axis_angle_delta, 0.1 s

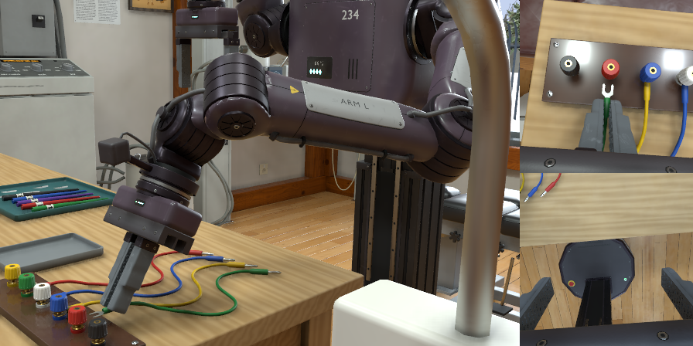R 364 -93 1102, 0 0 -100, 0 -100 0, 110. L 689 149 883, 50 0 -86, 0 -100 0, 5. Camera 1005 693 1151, -69 -70 -20, -72 70 2

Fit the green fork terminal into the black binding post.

right position: 0.0 0.0 0.0; rotation: 0.18 -0.98 -0.03 0.1
left position: 0.1 0.7 1.7; gripper: 0.0
